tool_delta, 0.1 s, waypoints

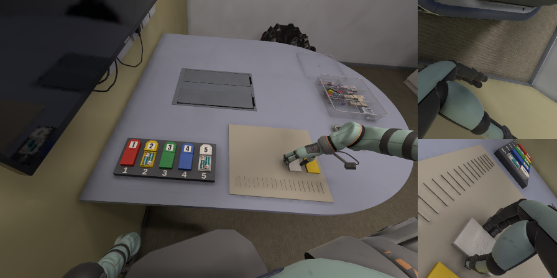R 357 558 292, -2 100 0, -100 -2 6, 40, tips 13 13 105, 17 65 105, 3 65 105. L -303 857 -135, -35 5 -94, -20 -98 3, 81, tips 13 10 103, 18 -89 104, 3 -90 105. Base. Head -17 46. Camera 1326, 4 81 58, 100 -5 0

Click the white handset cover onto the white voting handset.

R500501493499500500486t503536487i500475492m501487496 L500500500500500501500 B500500500 E501500
